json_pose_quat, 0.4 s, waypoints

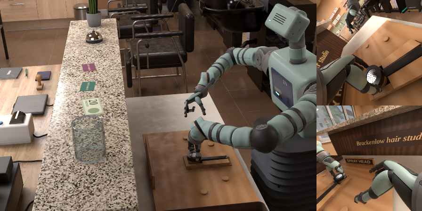R 432 -181 908, 4 82 -57, 100 -5 0, 49, tips 12 -3 104, 13 81 106, 5 36 63. L 497 29 834, 0 1 -100, -9 100 1, 35, tips 13 -6 105, 12 -72 105, 6 -37 54. Camera 950 1541 1853, -18 -88 -45, -98 21 -3
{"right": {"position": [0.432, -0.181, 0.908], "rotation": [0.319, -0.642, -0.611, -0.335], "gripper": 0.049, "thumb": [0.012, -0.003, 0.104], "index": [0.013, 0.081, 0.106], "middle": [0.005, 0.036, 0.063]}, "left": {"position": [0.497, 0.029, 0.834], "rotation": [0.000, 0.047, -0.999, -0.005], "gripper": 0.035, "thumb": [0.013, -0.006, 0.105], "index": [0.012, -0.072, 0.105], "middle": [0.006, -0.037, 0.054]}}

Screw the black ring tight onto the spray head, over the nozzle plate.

{"right": {"position": [0.433, -0.180, 0.908], "middle": [0.006, 0.036, 0.063]}, "left": {"position": [0.497, 0.028, 0.835], "rotation": [0.004, -0.243, -0.970, -0.001], "gripper": 0.020, "thumb": [0.013, -0.023, 0.103], "index": [0.014, -0.055, 0.103], "middle": [0.006, -0.037, 0.053]}}
